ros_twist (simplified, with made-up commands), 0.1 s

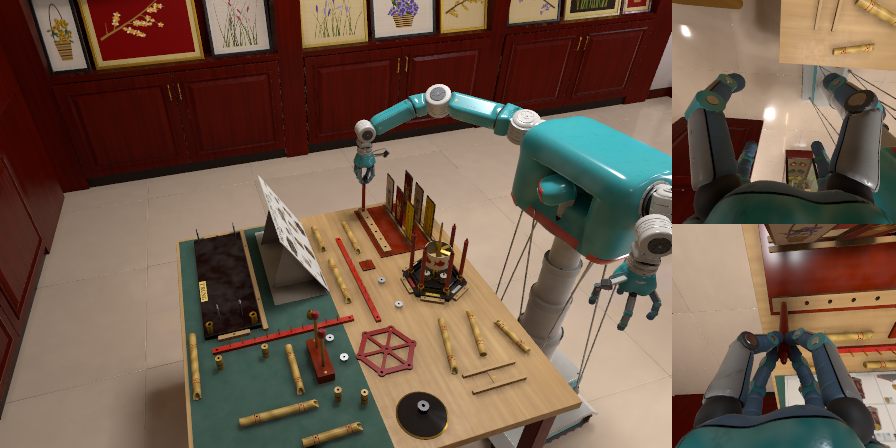R 471 -620 166, 0 0 -100, 82 57 0, 8, tips 0 -11 123, 10 0 123, 0 11 123, -11 0 123. L 315 403 343, -1 -1 -100, 67 -74 0, 106, tips 0 60 123, 59 0 123, 0 -60 124, -60 0 123. Base. Camera 1228 865 1178, -31 -74 -59, -92 40 -2

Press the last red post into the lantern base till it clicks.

right_twist: {linear: {x: 0.000, y: 0.000, z: 0.000}, angular: {x: 0.00, y: 0.00, z: 0.00}}
right_gripper: {position: 0.000}
right_thumb: {thumb_x: 0.000, thumb_y: 0.030, thumb_z: -0.027}
right_index: {index_x: -0.024, index_y: 0.000, index_z: -0.036}
right_middle: {middle_x: 0.000, middle_y: -0.025, middle_z: -0.049}
right_ring: {ring_x: 0.024, ring_y: 0.000, ring_z: -0.034}
left_twist: {linear: {x: 0.000, y: 0.000, z: 0.000}, angular: {x: 0.00, y: 0.00, z: 0.00}}
left_gripper: {position: 0.106}
left_thumb: {thumb_x: 0.000, thumb_y: 0.000, thumb_z: 0.000}
left_index: {index_x: 0.000, index_y: 0.000, index_z: 0.000}
left_middle: {middle_x: 0.000, middle_y: 0.000, middle_z: 0.000}
left_ring: {ring_x: 0.000, ring_y: 0.000, ring_z: 0.000}
cmd_vel: {linear: {x: 0.000, y: 0.000}, angular: {z: 0.00}}
